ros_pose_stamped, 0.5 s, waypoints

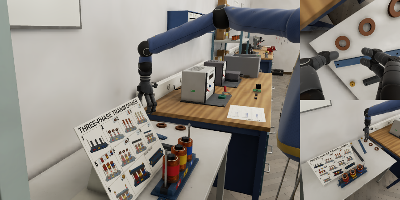R 930 -289 89, -1 1 -100, -93 38 2, 57, tips 0 -40 165, 15 39 167, -15 39 166. Base. Camera 64 910 551, 55 -79 -26, -82 -57 1
pose: {position: {x: 0.9303, y: -0.2891, z: 0.0891}, orientation: {x: 0.557, y: -0.830, z: -0.007, w: 0.004}}
gripper: {position: 0.0566}
thumb: {thumb_x: 0.0000, thumb_y: -0.0404, thumb_z: 0.1654}
index: {index_x: 0.0152, index_y: 0.0388, index_z: 0.1669}
middle: {middle_x: -0.0152, middle_y: 0.0386, middle_z: 0.1665}
base: {forward: 0.0000, left: 0.0000, turn_left: 0.000}

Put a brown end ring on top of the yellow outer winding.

pose: {position: {x: 0.9542, y: -0.3105, z: 0.0578}, orientation: {x: 0.547, y: -0.837, z: -0.001, w: -0.002}}
gripper: {position: 0.0567}
thumb: {thumb_x: 0.0000, thumb_y: -0.0399, thumb_z: 0.1659}
index: {index_x: 0.0152, index_y: 0.0387, index_z: 0.1672}
middle: {middle_x: -0.0152, middle_y: 0.0389, middle_z: 0.1666}
